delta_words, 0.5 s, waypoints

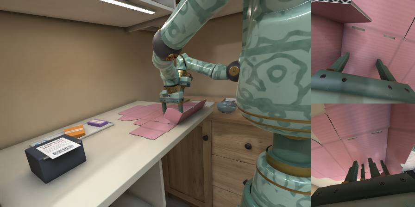R 98 208 871, -24 94 -25, 79 4 -61, 30. L 61 270 780, 0 100 0, -80 0 60, 80. Base. Camera 1145, -2 25 97, 100 10 0

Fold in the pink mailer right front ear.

R right 133 up 34 near 24 tipaway 15 cw 1 tipright 7 close 30 L left 1 down 7 tipaway 0
